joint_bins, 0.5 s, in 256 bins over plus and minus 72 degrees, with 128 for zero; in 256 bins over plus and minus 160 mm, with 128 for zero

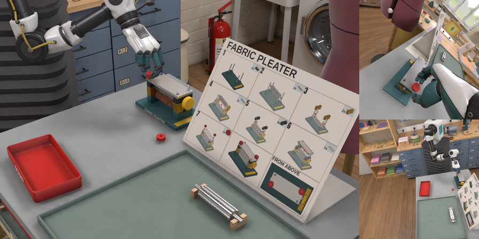R joints 6 7 114 -20 -95 44, 423 -333 120, 0 1 -100, 65 -76 -1, 32, tips 14 23 124, 23 70 125, 6 70 125, -10 40 66, -22 39 59. Torso joints 457. Base. Camera 429 -1702 786, 5 85 -52, 100 -6 0

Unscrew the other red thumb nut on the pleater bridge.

141 119 106 103 110 171 51 128 133 128 128 123 128 128 122 128 127 128 128 129 128 128 128 128 128 128
